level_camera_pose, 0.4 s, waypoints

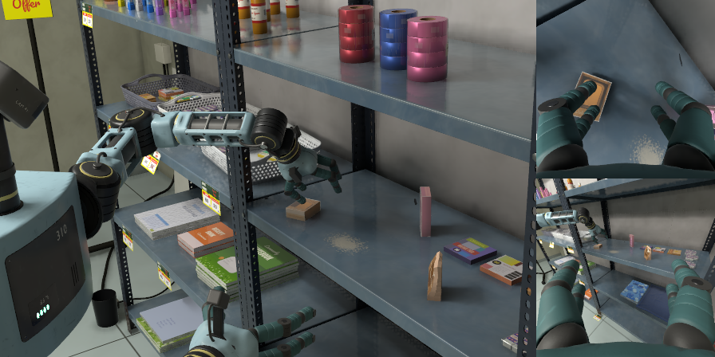R -45 528 853, 43 8 90, 90 4 -44, 112, tips 19 -66 131, 19 66 131, -19 66 131, -19 -66 131. L 72 635 1552, 46 78 42, 89 -36 -29, 72, tips 19 45 131, 19 -44 131, -19 -44 131, -19 44 131. Camera 707, -2 36 93, 100 7 0
R489632463543508590590504456112t500500500i500500500m500500500r500500500 L518659638546578542589464471072t500500500i500500500m500500500r500500500

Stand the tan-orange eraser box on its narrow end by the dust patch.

L507661641539575553581499442073
